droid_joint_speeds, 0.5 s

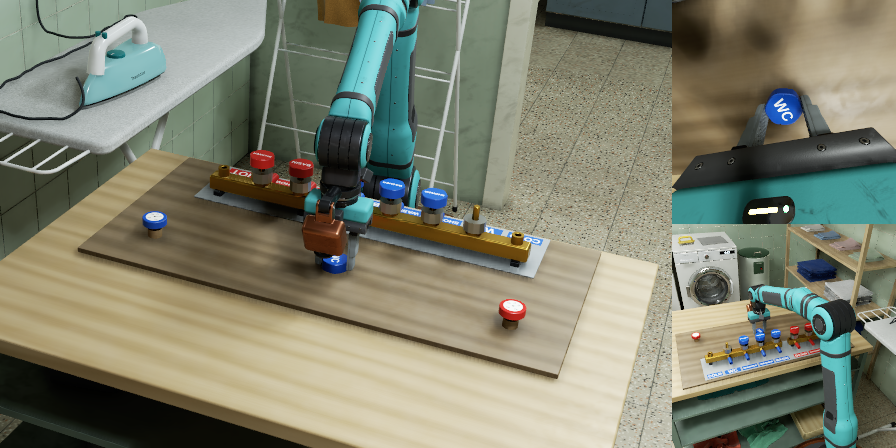R joints -19 11 98 0 71 5, 721 223 28, 0 0 -100, -23 97 0, 46. Base. Camera 2171 1005 1004, -77 -42 -48, -50 86 6

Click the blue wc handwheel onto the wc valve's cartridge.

[-0.06, -0.08, -0.10, 0.00, 0.18, 0.44, 0.67, 0.000, 0.000, 0.000]
